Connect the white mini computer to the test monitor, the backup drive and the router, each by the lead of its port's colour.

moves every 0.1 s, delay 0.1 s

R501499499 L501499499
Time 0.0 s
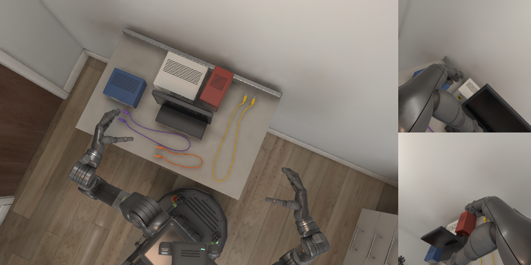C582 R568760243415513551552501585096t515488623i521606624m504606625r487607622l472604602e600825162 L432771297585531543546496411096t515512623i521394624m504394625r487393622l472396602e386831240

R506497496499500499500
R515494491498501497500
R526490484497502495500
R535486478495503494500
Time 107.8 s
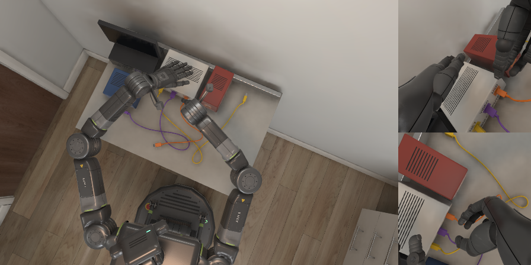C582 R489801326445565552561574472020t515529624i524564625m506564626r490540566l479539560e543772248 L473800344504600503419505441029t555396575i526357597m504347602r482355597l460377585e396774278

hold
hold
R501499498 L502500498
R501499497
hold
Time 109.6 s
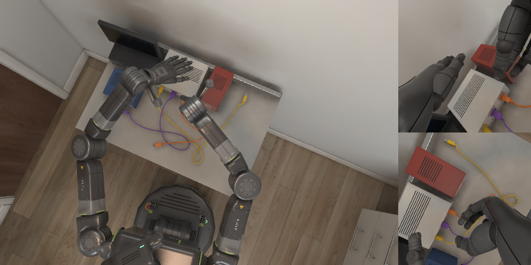C582 R488784325445566552562573472020t515529624i524564625m506564626r490540566l479539560e539753244 L474784343505600504420506441029t555396575i526357597m504347602r482355597l460377585e404767275

R501478498e493477496 L500478499e512481495
R501478499e492477496 L501478499e512482495
R501478500e492477497 L501479499e513482495
R501480500e493477497 L501480499e513482495
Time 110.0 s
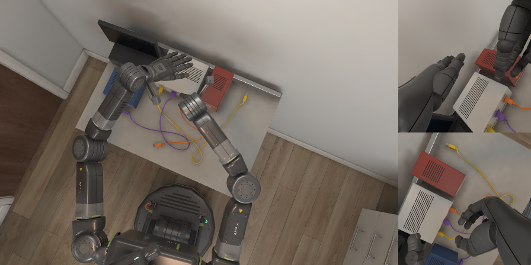C582 R488775325445566552562574472020t515529624i524564625m506564626r490540566l479539560e536743242 L474775343505600504419506441029t555396575i526357597m504347602r482355597l460377585e408760274

R501485499e495480498 L501485499e512485496
R501492499e497488499 L501492499499500500500e511494497
R501497499499500501500 L501498499e508500499
hold
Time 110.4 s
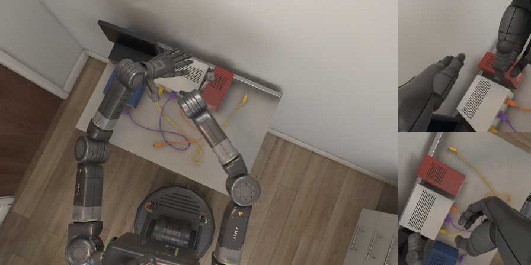C582 R488771325445566552562574472020t515529624i524564625m506564626r490540566l479539560e535738241 L474770343505600503419506441029t555396575i526357597m504347602r482355597l460377585e411757272

R500497499500500500500
R500497498
hold
B500501500
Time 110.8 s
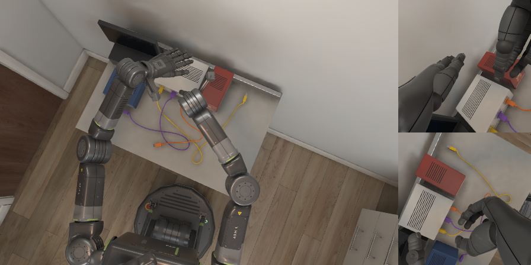C582 R488771326445566552562573471020t515529624i524564625m506564626r490540566l479539560e535738241 L474771344505600503419505441029t555396575i526357597m504347602r482355597l460377585e411757272

B501505499
B503512498
B504519497
B506527497
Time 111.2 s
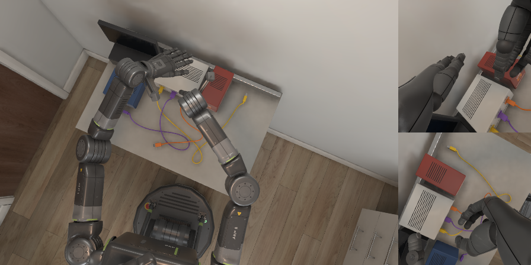C582 R487770327445566552561574471020t515529624i524564625m506564626r490540566l479539560e531738243 L473770345504600503419505441029t555396575i526357597m504347602r482355597l460377585e408757275

B507534496
B509541495
B510546494
B511550494
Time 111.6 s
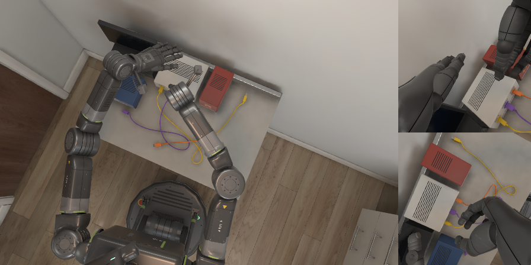C582 R475771333446566553561574471020t515529624i524564625m506564626r490540566l479539560e517738250 L460770352504600503418505442029t555396575i526357597m504347602r482355597l460377585e394757283

B512555493
B513559492
B513561492
B514564492
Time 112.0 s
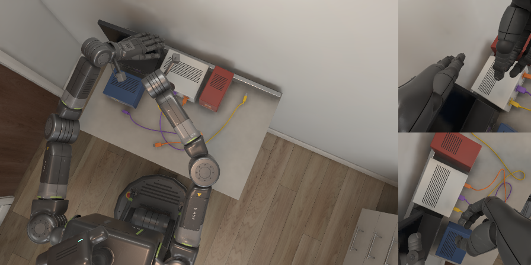C582 R456771344447566554560574469020t515529624i524564625m506564626r490540566l479539560e496738260 L442771363505600503417505444029t555396575i526357597m504347602r482355597l460377585e374757296

B514565492
B514565492
B514564492
B514562492
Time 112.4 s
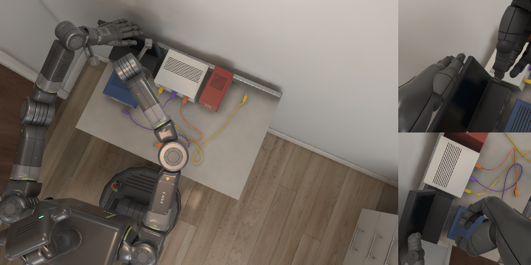C582 R434771357449566555560573468020t515529624i524564625m506564626r490540566l479539560e473738271 L421771376505600503416505446029t555396575i526357597m504347602r482355597l460377585e352757311

B513560492
B512556493
B512553493
B511549494
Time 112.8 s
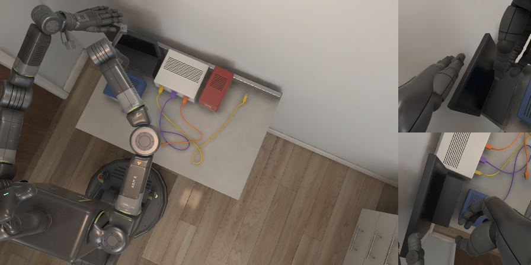C582 R416771369450566556559573466020t515529624i524564625m506564626r490540566l479539560e453738282 L402771389505600502415505448029t555396575i526357597m504347602r482355597l460377585e332757324

B509543495
B508537495
B507529496
B505523497
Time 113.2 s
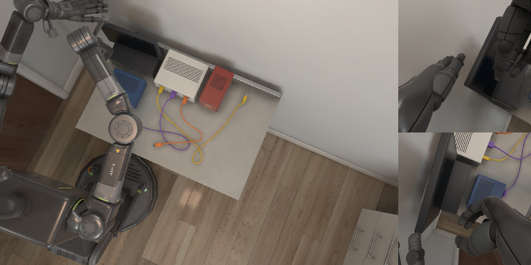C582 R402771378451566557559573465020t515529624i524564625m506564626r490540566l479539560e440738290 L389771398505600502414506449029t555396575i526357597m504347602r482355597l460377585e320757334

B503515498
B501508499
hold
hold
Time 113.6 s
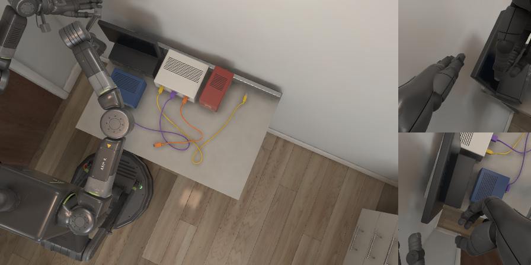C582 R398771381451566557558573465020t515529624i524564625m506564626r490540566l479539560e437738292 L386771401505600502414505450029t555396575i526357597m504347602r482355597l460377585e316757336

hold
hold
hold
hold
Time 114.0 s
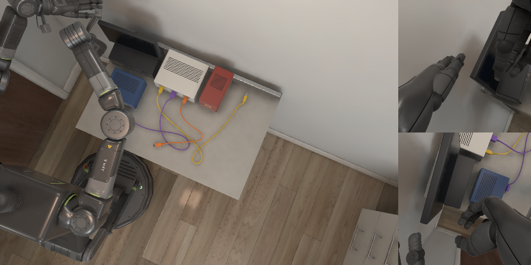C582 R399771381451566557558574465020t515529624i524564625m506564626r490540566l479539560e436738292 L386770400505600502414505450029t555396575i526357597m504347602r482355597l460377585e316757336

hold
hold
R501499497t500499500i500501500m500501499 L501498498
R504502492501496498500t500496500i500505500m500504499 L503495498504502500500
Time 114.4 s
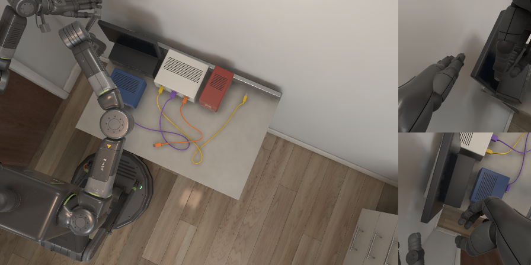C582 R399771381451566557558573465020t515529624i524564625m506564626r490540566l479539560e436738292 L386770400505600502414505450029t555396575i526357597m504347602r482355597l460377585e316757336

R509507486501492496500t500496500m500504500 L505491497508505501500
R515511477502487494500 L508487496512508502500
R519514471502484492500 L512484495515509502500
R520516468502482491500 L516486491516511501500
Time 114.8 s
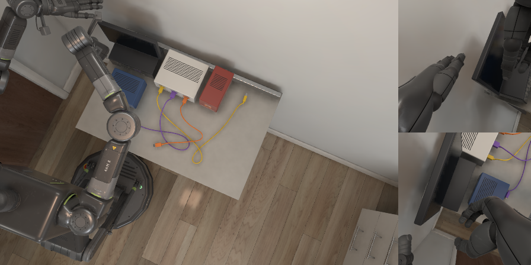C582 R402774375448568552566570474028t515526624i524569625m506568625r490540566l479539560e447740287 L388767400504599513410509457029t555396575i526357597m504347602r482355597l460377585e316757336

R520517468502482491500 L519493485516513500500
R520517468502481491500 L524506475511515497500
R520517469502482491500 L528518467506515496500
R520517468502481491500 L529527461501515495500
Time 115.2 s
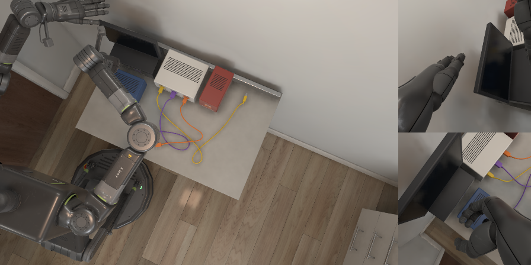C582 R410781362446573541579562495028t515526624i524569625m506568625r490540566l479539560e461743279 L396766394510595530404517476029t555396575i526357597m504347602r482355597l460377585e315764336

R519516468502482491500 L529530460498514494500
R519516468502481491500 L528532461495512494500
R518516469502482491500 L528532462494510494500
R519517468502481491500 L530534463495509495500
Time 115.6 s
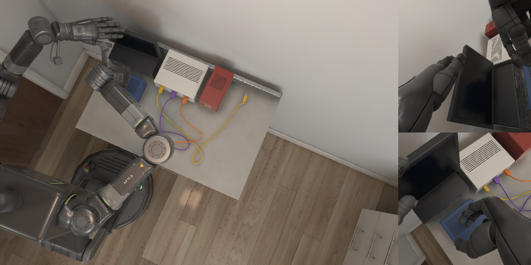C582 R417787351446578532584553514028t515526624i524569625m506568625r490540566l479539560e470745271 L407777381520594526403523491029t555396575i526357597m504347602r482355597l460377585e315774334

R519517468502482491500 L532534465495508495500
R518517469502482491500 L534534468496506495500
R518516469502481491500 L536534470496504495500e517522488
R518516468503481491500 L538534472497503495500e520519487
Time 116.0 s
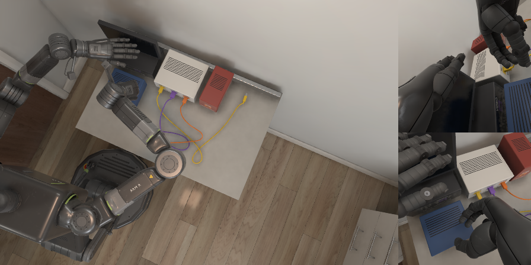C582 R425795337450584520583540539028t515526624i524569625m506568625r490540566l479539560e481749256 L422792366530594516405530501029t555396575i526357597m504347602r482355597l460377585e322787329

R518516468503482491500 L538533476497501495500
R517517468502482490500 L541533478498500496500
R517517469502482490500 L542533480498498496500
R517516469502481491500 L543532481499497496500e529507485
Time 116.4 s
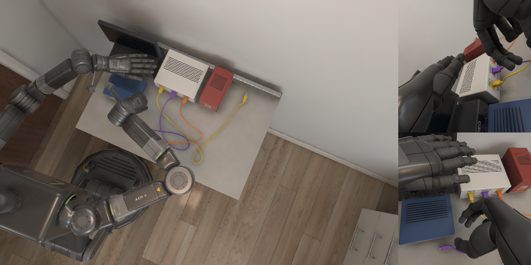C582 R433803325457590511574528561028t515525624i524569625m506568625r490540566l479539560e487752242 L438806356535593512406535501029t555396575i526357597m504347602r482355597l460377585e332793323

R517516469502481491500 L543531482499497496500e527498489
R516516468502482491500 L543530482499497496500e528490492
R516517468503482491500 L541529484499497496500e530486491
R517517468503482491500 L533524487500497497500e528487490
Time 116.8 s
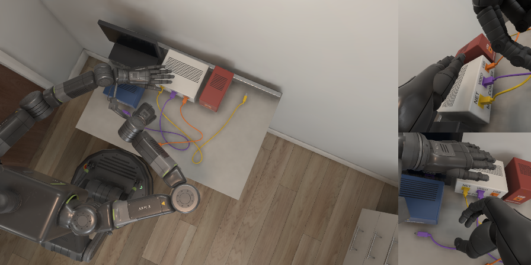C582 R441810312467594504560518578028t515525624i524569625m506568625r490540566l479539560e491755226 L456819349539591512408540496029t555396575i526357597m504347602r482355597l460377585e343790319

R517517468502481491500 L524517491500497498500e523490490
R517516468502481490500 L513508495e514494493
R516516468502482491500
R516517468503482491500
